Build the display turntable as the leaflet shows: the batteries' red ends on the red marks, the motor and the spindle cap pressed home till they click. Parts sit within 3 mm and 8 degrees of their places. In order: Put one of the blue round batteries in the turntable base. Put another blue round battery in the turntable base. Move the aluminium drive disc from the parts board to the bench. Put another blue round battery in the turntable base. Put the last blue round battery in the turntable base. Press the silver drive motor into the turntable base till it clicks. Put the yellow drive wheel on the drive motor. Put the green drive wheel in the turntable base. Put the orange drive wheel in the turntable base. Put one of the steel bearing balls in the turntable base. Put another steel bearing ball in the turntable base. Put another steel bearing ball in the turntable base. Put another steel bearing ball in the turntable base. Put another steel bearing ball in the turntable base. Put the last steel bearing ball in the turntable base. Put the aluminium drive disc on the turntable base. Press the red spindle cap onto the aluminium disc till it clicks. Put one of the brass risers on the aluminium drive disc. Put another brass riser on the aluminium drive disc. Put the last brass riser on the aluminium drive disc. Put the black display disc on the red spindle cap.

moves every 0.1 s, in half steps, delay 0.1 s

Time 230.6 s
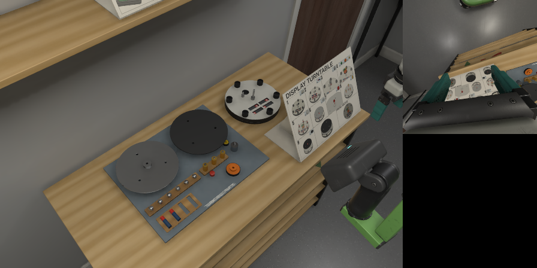C550 R648696437500600500415500447094e716650386

hold
B501500500
B505499500
B511499500
B515498500
B520497500
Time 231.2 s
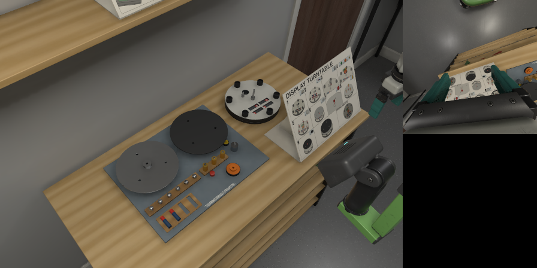C550 R647696440500600500415500447094e715650388

B524497500
B528497500
B532496500
B535495500
B538495500
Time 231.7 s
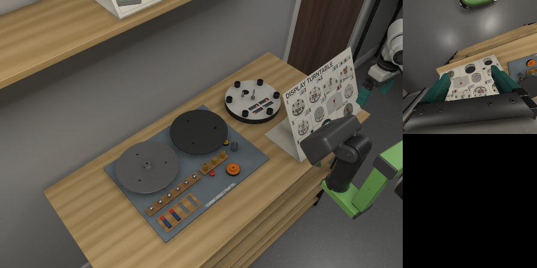C550 R640696454500600500415500447094e709650401

B539496500
B540496500
B541495500
B540495500
B539495500
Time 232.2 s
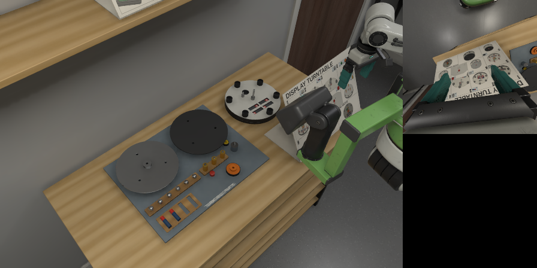C550 R631696475500600500415500447094e699650421

B538495500
B535495500
B532496500
B529497500
B525497500
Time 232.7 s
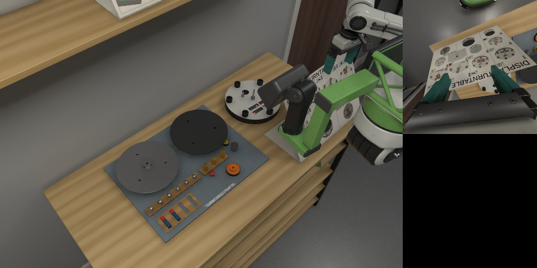C550 R623696493500600500415500447094e691650440

B521497500
B516498500
B511499500
B506499500
hold
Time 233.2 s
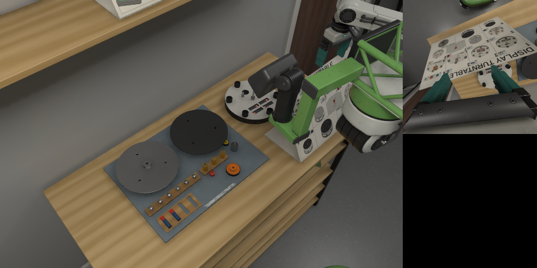C550 R619696501500600500415500447094e687650450

hold
hold
hold
hold
R475500490500500500460
R448502478500498500460
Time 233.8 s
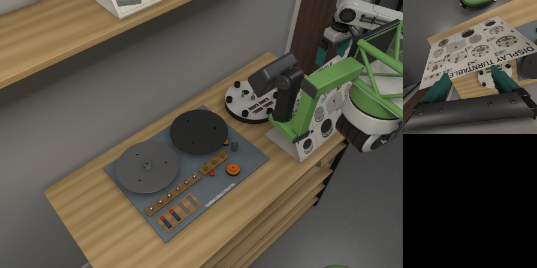C550 R618696501500600500415500448094e686650450

R426504468500498500460
R409504462500498500500e458480546
R400504458500496500460e447476552
R400504458500496500460e440478554
R400504458499498502460e435482555
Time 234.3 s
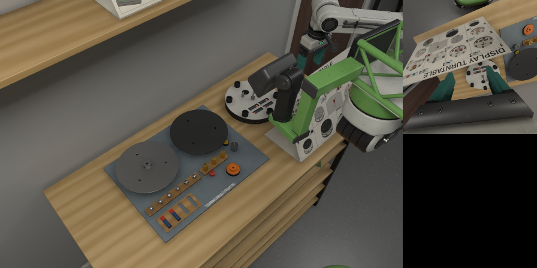C550 R595697492501600500416501445068e677646461

R400504458499498502462e426484556
R402506456e423484553
R404510453500496500500e418484550
R408518448
R413524442500496503500
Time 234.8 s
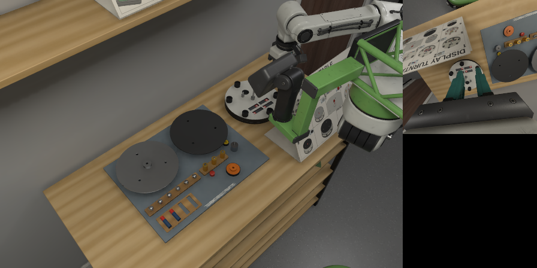C550 R569700480501600500418501443026e656641475

R420530437
R423536433499498502500
R427542431500496500500e408506531
R432546429e405508525
R434546429e401514520
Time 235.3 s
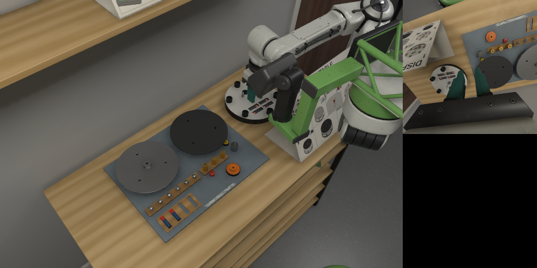C550 R547710463501600500419501441026e632642486

R436546430499498502500e398522515
R437546428499496502500e399524510
R436546427
R436546427500496500500
R434546429
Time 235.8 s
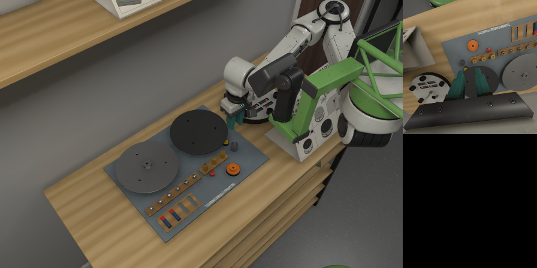C550 R529723443501600500421500439026e603648490

R434546429500498503500
R434546429500496503500e398532474
R437546428e400534468
R436546427e404540463
R436548427499498502500e409538457
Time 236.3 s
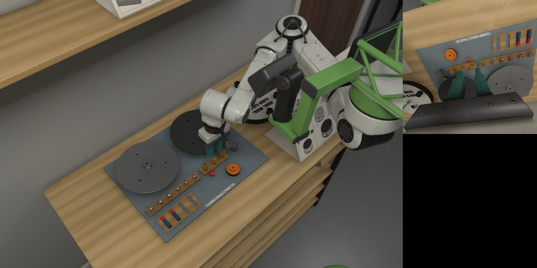C550 R512735424500600500422500437026e574657484

R436548427499496502500
R436544430500496500500
R436546430500496500500
R436546427
R436546427499498502500e432536432
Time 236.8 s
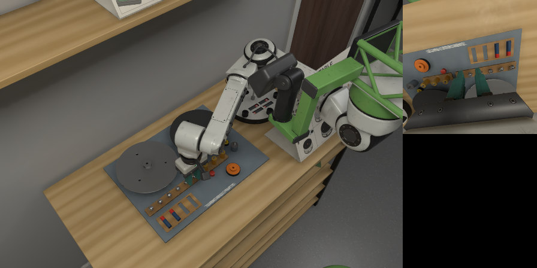C550 R494749404501600500424501435026e550669470

R434546429e437528428
R436546430500496503500e441534421
R437548431e448538419
R444552436500498500500e455538419
R459548456500498500500
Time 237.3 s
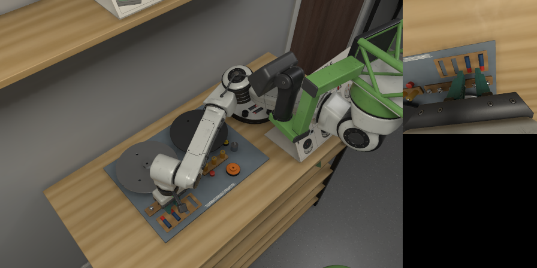C550 R477762385501600500426501433026e532678449

R476536475
R489520491
hold
hold
hold
hold
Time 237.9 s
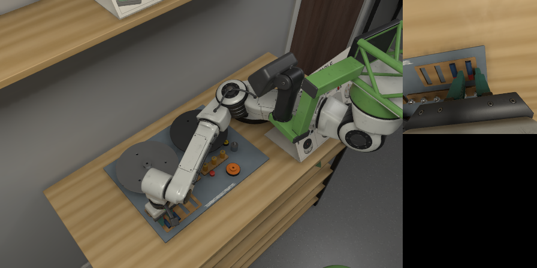C550 R472769380500600500426500432026e528684440

hold
R500500500
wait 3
R502508501499502502500
R502518501499506502500
R502528501
R500530500
R500520500
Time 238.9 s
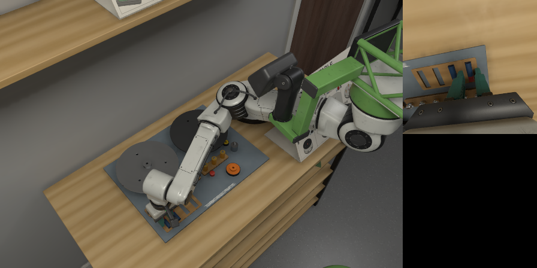C550 R472772381500600500425500434026e529687440

hold
hold
R500502500500500500474
hold
hold
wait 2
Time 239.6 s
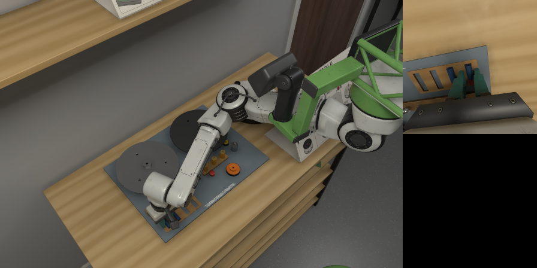C550 R472775381500600500425500434018e529688439

hold
hold
hold
R503474503500494500500e500476510
R508446512500486500500e501458521
R524436540500478500500e518454551
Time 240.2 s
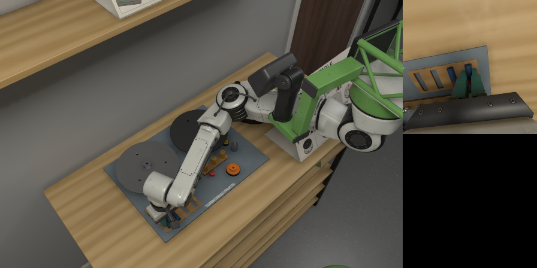C550 R472773381500600500426500433013e529687440

R543446568500472500500e536460573
R554466585500472500500e551466586
R559482592501474498500e560474585
R561492596501476498500e567478583
R560492598501476498500e570480575
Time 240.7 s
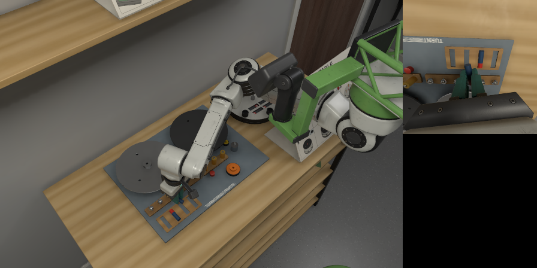C550 R483761399499600500443500418013e539677459

R561494596500474497500e574478571
R559494595500474500500e576472565
R562496595500476500500
R562490595500476500500
R564494593501474498500e588474551
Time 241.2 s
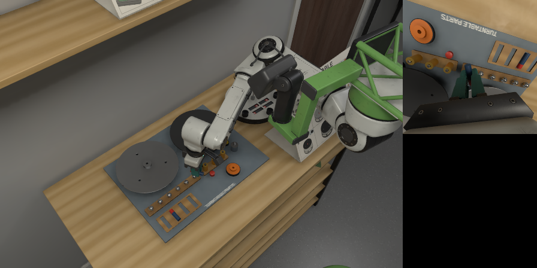C550 R500759425499600500464500407013e561670478

R564494593501474498500e586468539
R564494593500476500500e590468535
R565494591498476499500e590472529
R566490590498474499500e588468522
R567494588498474499500
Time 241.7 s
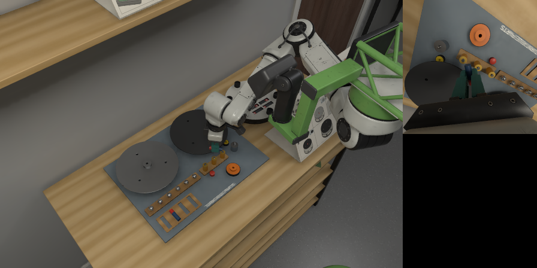C550 R518758450499600499487499401013e586663489

R570494588497474497500
R570492588497474497500e583470506
R570494588497474497500e578474502
R570492588497474497500e577474498
R571492587497474497500e573482495
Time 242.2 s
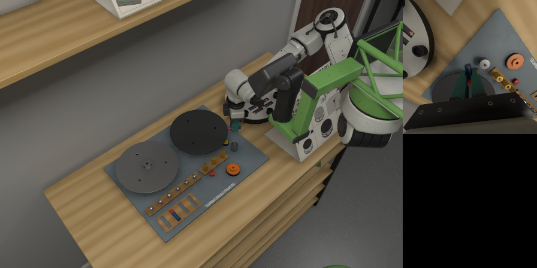C550 R537756474501600497512496401013e609655491

R573494585496474499500e566482492
R573494585496474499500
R574492583497474497500
R574492586497474497500e549496491
R573494585497474497500e544494490
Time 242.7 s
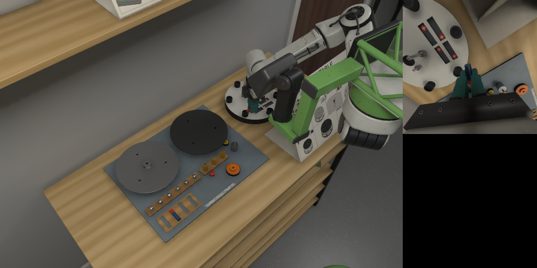C550 R557754497504600493535492407013e628652489

R572506582497472497500e536508493
R567518576497472497500e529518496
R545528552497478497500e513524500
R521532525498482499500e499526504
R505522507
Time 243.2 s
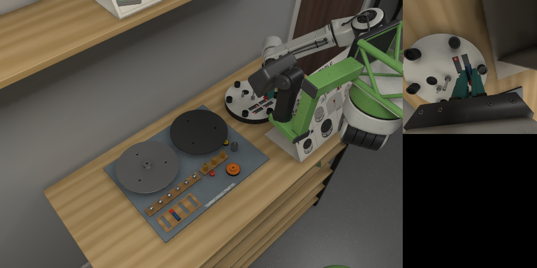C550 R574757517507599491556488418013e636655488

R500508500500496500500
hold
R500498500
hold
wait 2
R500516500
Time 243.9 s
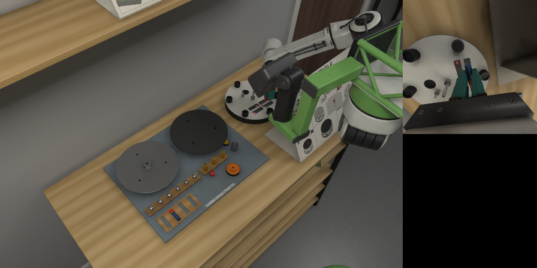C550 R575760518508599491560488421013e635657488

R501532498
R501538498
R503534500502502501500
R502526501
R500516500
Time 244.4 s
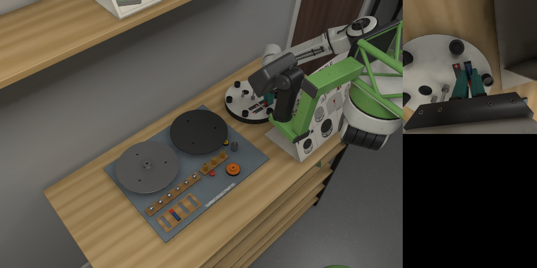C550 R575768517508599491559488420013e635663489

R498506499
hold
hold
R500500500500500500511
hold
hold
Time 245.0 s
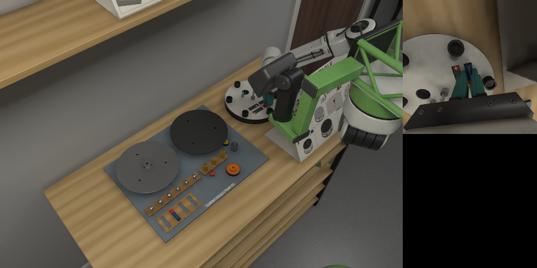C550 R575770517507599491559488420013e635664489

hold
hold
hold
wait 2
R497476495500506500500e498476499
R490454484501514498500
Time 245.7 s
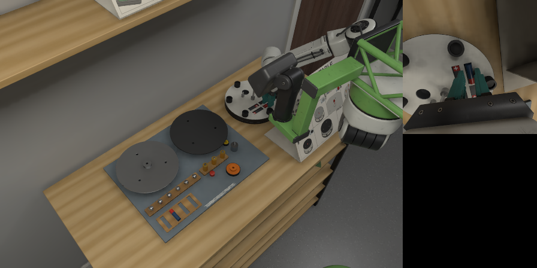C550 R575769517507599491559488420024e635664489

R469454456503522500500
R448468427503526500503
R435482411502528501500e471482504
R435494409500528500500e461488507
R435500409501528498500e454500509
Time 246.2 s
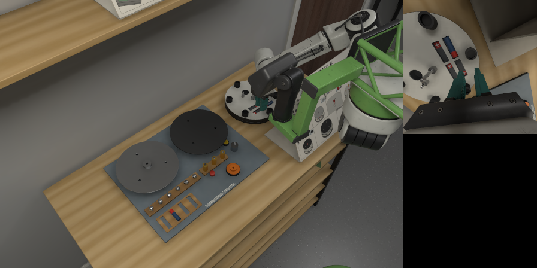C550 R563761501505600492540490409024e632656489

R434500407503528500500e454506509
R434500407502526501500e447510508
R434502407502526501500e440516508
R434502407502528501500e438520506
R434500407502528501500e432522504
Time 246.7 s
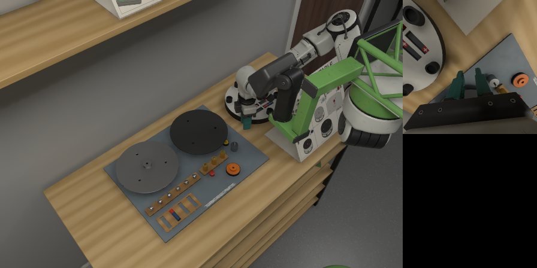C550 R545761476504600493516492402027e618658491

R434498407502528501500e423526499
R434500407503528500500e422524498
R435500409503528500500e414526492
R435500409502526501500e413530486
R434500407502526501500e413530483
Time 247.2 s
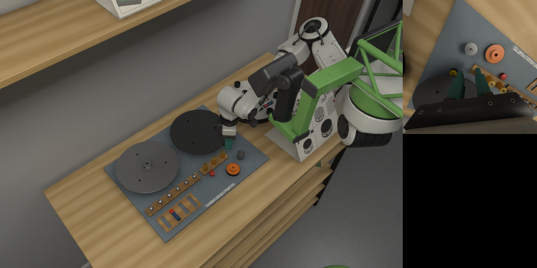C550 R527761452502600495490495401027e597664491

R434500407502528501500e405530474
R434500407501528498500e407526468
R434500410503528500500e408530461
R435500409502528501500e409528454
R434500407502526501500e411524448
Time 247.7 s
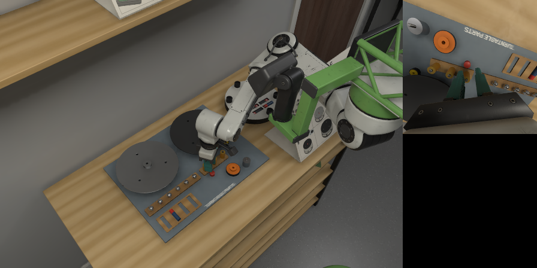C550 R509761427501600496464497407027e571672484

R435502409503526500500e411524441
R432498409502528501500e415516436
R435500409502528501500
R435500409502526501500
R437510413503526500500e429524416
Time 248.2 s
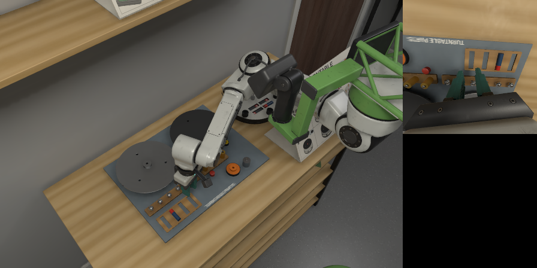C550 R490762402500600498442499419027e547678467

R442524419502526501500e439522420
R462532446502524501500
R482534475502518501500
R494522492502510501500
hold
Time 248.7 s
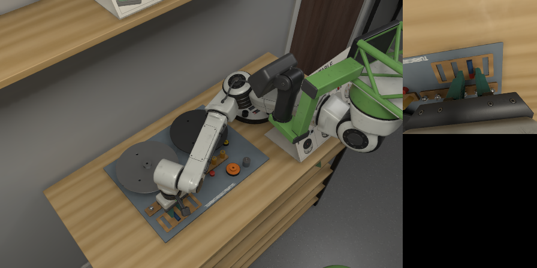C550 R480768387500600500426500432027e534684450

hold
hold
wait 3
R499508502500502500500
R497520500500504500500
R498528499500504500500
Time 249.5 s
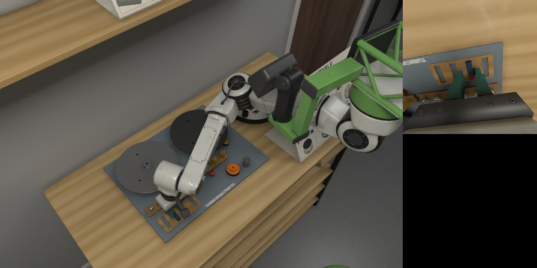C550 R479770387500600500426500433027e534686449

R500526500
R502516501
hold
hold
R500500500500500500473
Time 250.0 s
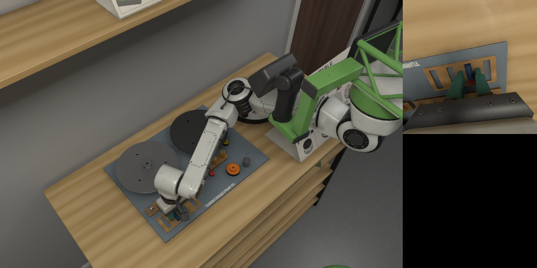C550 R479775387500600500424500434027e534689448

hold
hold
hold
hold
hold
hold
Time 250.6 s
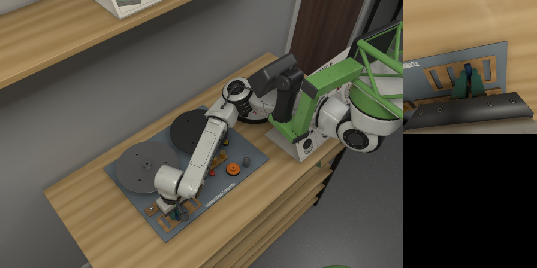C550 R479775387500600500424500434013e534689448

hold
R503476503500494500500
R508452509500486500500e503464518
R522440530500478500500e517452539
R537444556500470500500e536454560
R552460576498468499500e553462574
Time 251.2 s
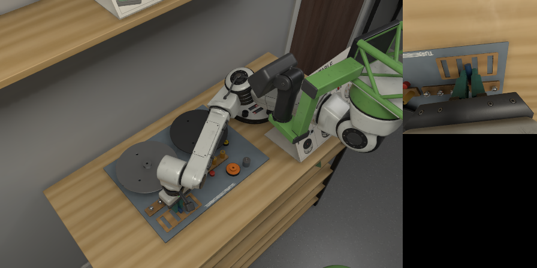C550 R483765392499600500433500425013e535683453

R558480584498472499500e563470577
R560492588500474500500e567480570
R560492588500472500500e574476568
R560492588500472500500
R560494588501472498500
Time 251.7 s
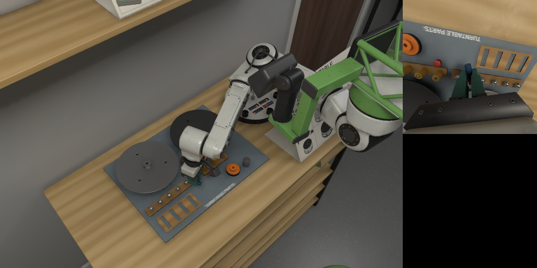C550 R498760415499600499456499410013e553675473

R560490588501472498500e580472550
R559492586501472498500e581470546
R557492588500474500500e587468542
R560494588498474499500e589470534
R560492588500472500500e590466529
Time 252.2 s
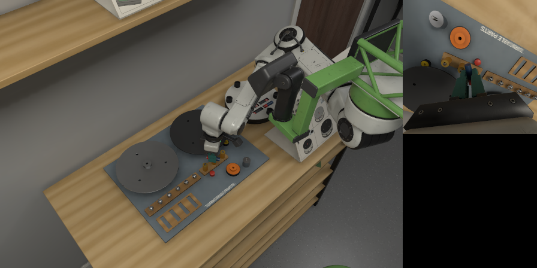C550 R515758439499600499481499402013e576668486

R561494586501472498500e589472524
R559490586501472498500e584468517
R559494586498474499500e584468511
R560492588500474500500e580466506
R560492588500472500500e578468502
